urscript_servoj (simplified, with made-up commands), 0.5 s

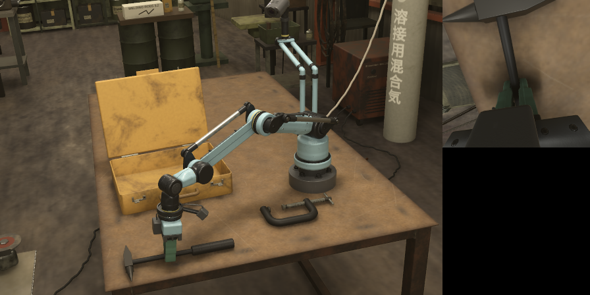R joints -37 71 105 -3 85 29, 484 351 855, 10 1 -99, 15 -99 0, 13. Camera 410 1619 1752, -6 -91 -42, -99 10 -6
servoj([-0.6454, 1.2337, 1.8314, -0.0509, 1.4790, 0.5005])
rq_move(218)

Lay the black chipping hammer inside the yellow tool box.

servoj([-0.5973, 1.0683, 1.8407, -0.0462, 1.4766, 0.4516])
rq_move(254)
